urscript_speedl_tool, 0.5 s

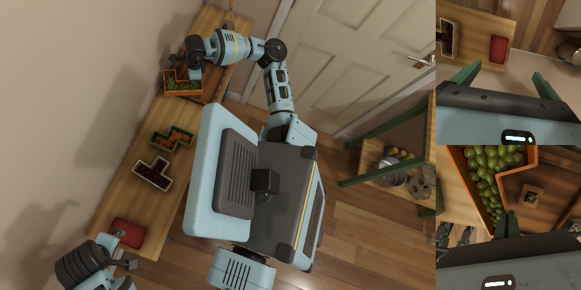R 4 954 617, -1 100 0, -12 0 99, 4. L -206 789 -64, 0 100 0, -34 0 -94, 110. Base. Camera 1063, 11 94 32, 99 -12 0

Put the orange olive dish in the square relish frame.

speedl(in_tool([-0.026, 0.026, 0.042, -0.01, 0.00, 0.84]), a=5) # right
rq_move(255) # right
speedl(in_tool([0.000, 0.000, 0.000, 0.00, 0.00, 0.00]), a=5) # left
rq_move(0) # left
set_base([0.000, 0.000, 0.000])
